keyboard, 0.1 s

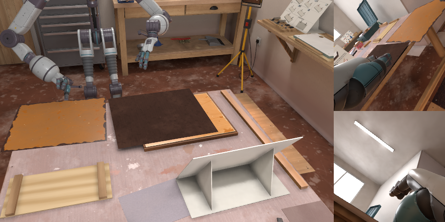R -599 908 1443, 18 24 -95, 6 -97 -23, 118, tips 25 -11 153, 30 125 155, 6 130 154. L -101 815 1678, 10 98 -16, 22 13 97, 35, tips 72 -128 92, 37 -177 119, 7 -189 126. Base. Camera 1678, 1 57 82, 100 -2 0

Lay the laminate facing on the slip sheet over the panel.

R> s3 x15 thumb 0 3 0 index 0 -4 0 middle -1 -3 0 L> x1
